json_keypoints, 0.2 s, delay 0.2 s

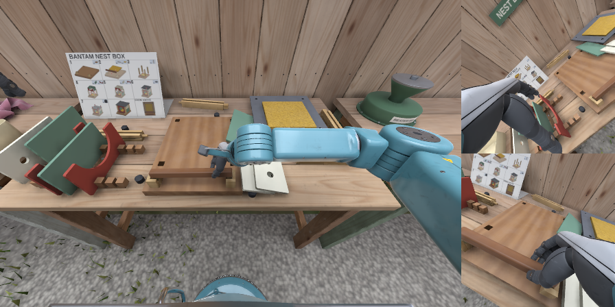R 441 48 95, -14 41 -90, 99 -1 -16, 18, tips 15 30 124, 24 63 125, 6 63 125. L 373 399 358, 0 0 -100, -100 0 0, 96, tips 15 12 123, 23 -106 124, 6 -106 125. Base. Head 0 48. Camera 154 0 493, 67 0 -74, 0 -100 0
{"right": {"points": [457.6, -0.9, 203.6, 421.6, 48.0, 98.3, 459.5, 47.8, 92.3], "thumb": [15.3, 29.7, 124.1], "index": [24.2, 62.9, 125.5], "middle": [5.8, 63.0, 125.0]}, "left": {"points": [372.6, 399.1, 478.1, 314.5, 399.1, 358.1, 430.5, 399.0, 358.1], "thumb": [15.1, 12.0, 123.1], "index": [23.3, -105.5, 124.3], "middle": [6.1, -106.2, 125.3]}, "base": [0.0, 0.0, 0.000], "head": [0.001, 0.838]}

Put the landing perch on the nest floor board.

{"right": {"points": [458.7, -2.7, 196.9, 430.1, 49.2, 92.0, 453.1, 49.2, 88.3], "thumb": [18.2, 52.8, 116.1], "index": [22.1, 49.9, 121.2], "middle": [5.7, 52.7, 120.7]}, "left": {"points": [372.5, 399.1, 478.1, 314.5, 399.1, 358.1, 430.5, 399.1, 358.1]}, "base": [0.2, -0.2, 0.000]}
